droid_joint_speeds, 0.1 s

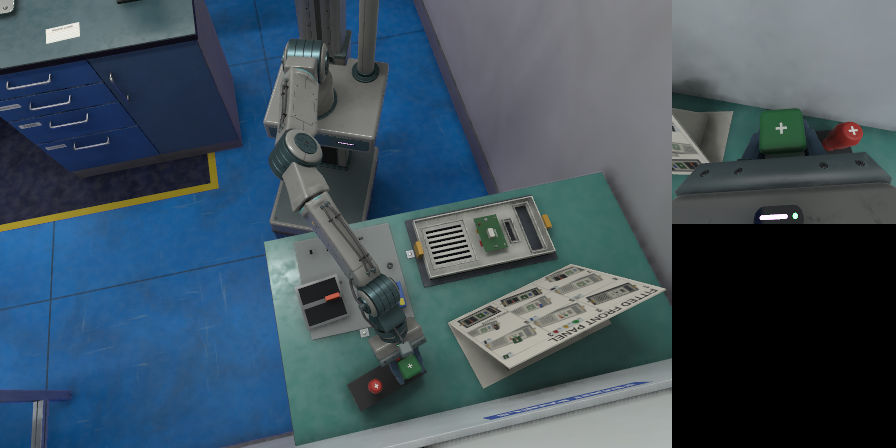R joints -5 71 58 50 -63 35 -168, 808 398 173, 55 45 -70, 63 -77 0, 42. Torso joints 543. Base. Camera 878 271 1176, -36 -10 -93, -19 98 -3

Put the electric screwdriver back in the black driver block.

[-0.03, 0.03, -0.01, -0.04, 0.00, -0.01, -0.01, 0.73, 0.000, 0.000, 0.000, 0.00]
